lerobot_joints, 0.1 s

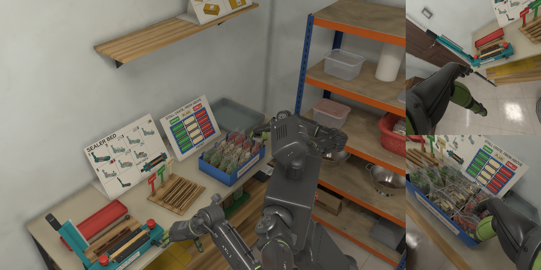R joints 115 127 -111 108 100 -57 -17, 278 -534 110, 9 23 -97, 100 -5 8, 31, tips 15 24 125, 24 70 125, 7 71 125, -10 40 66, -21 39 59. L joints 50 113 -15 131 107 -75 33, 306 359 345, 0 0 -100, -100 0 0, 96, tips 15 12 123, 21 -106 124, 4 -106 125, -13 -107 122, -28 -104 102. Torso joints 398. Base. Camera -59 1019 1361, 31 -74 -60, -93 -37 -4
{"right_j1.pos": 115.5, "right_j2.pos": 127.1, "right_j3.pos": -111.5, "right_j4.pos": 107.5, "right_j5.pos": 99.8, "right_j6.pos": -57.2, "right_j7.pos": -16.6, "right_grip.pos": 32, "right_thumb_x.pos": 15.0, "right_thumb_y.pos": 24.4, "right_thumb_z.pos": 124.6, "right_index_x.pos": 24.1, "right_index_y.pos": 70.4, "right_index_z.pos": 125.0, "right_middle_x.pos": 6.5, "right_middle_y.pos": 70.7, "right_middle_z.pos": 125.3, "right_ring_x.pos": -9.8, "right_ring_y.pos": 40.0, "right_ring_z.pos": 66.1, "right_little_x.pos": -21.2, "right_little_y.pos": 39.3, "right_little_z.pos": 59.1, "left_j1.pos": 50.0, "left_j2.pos": 112.7, "left_j3.pos": -15.0, "left_j4.pos": 130.9, "left_j5.pos": 106.5, "left_j6.pos": -75.1, "left_j7.pos": 33.2, "left_grip.pos": 100, "left_thumb_x.pos": 15.0, "left_thumb_y.pos": 12.0, "left_thumb_z.pos": 123.1, "left_index_x.pos": 21.1, "left_index_y.pos": -105.7, "left_index_z.pos": 124.2, "left_middle_x.pos": 4.0, "left_middle_y.pos": -106.2, "left_middle_z.pos": 125.3, "left_ring_x.pos": -12.6, "left_ring_y.pos": -106.9, "left_ring_z.pos": 121.5, "left_little_x.pos": -28.2, "left_little_y.pos": -104.4, "left_little_z.pos": 102.2, "t1.pos": 397.6, "forward.pos": 0.0, "left.pos": 0.0, "turn_left.pos": 0.0}

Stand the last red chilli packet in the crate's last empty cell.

{"right_j1.pos": 115.4, "right_j2.pos": 126.9, "right_j3.pos": -109.7, "right_j4.pos": 107.9, "right_j5.pos": 99.9, "right_j6.pos": -58.7, "right_j7.pos": -15.7, "right_grip.pos": 38, "right_thumb_x.pos": 15.0, "right_thumb_y.pos": 22.0, "right_thumb_z.pos": 124.4, "right_index_x.pos": 23.5, "right_index_y.pos": 72.3, "right_index_z.pos": 124.9, "right_middle_x.pos": 6.9, "right_middle_y.pos": 71.8, "right_middle_z.pos": 125.1, "right_ring_x.pos": -9.8, "right_ring_y.pos": 40.4, "right_ring_z.pos": 65.5, "right_little_x.pos": -21.4, "right_little_y.pos": 39.8, "right_little_z.pos": 58.9, "left_j1.pos": 49.9, "left_j2.pos": 112.7, "left_j3.pos": -14.8, "left_j4.pos": 130.8, "left_j5.pos": 106.6, "left_j6.pos": -75.2, "left_j7.pos": 33.2, "left_grip.pos": 100, "left_thumb_x.pos": 15.0, "left_thumb_y.pos": 12.0, "left_thumb_z.pos": 123.1, "left_index_x.pos": 21.1, "left_index_y.pos": -105.6, "left_index_z.pos": 124.2, "left_middle_x.pos": 4.0, "left_middle_y.pos": -106.2, "left_middle_z.pos": 125.3, "left_ring_x.pos": -12.6, "left_ring_y.pos": -106.9, "left_ring_z.pos": 121.5, "left_little_x.pos": -28.2, "left_little_y.pos": -104.4, "left_little_z.pos": 102.2, "t1.pos": 397.2, "forward.pos": 0.0, "left.pos": 0.1, "turn_left.pos": 0.0}
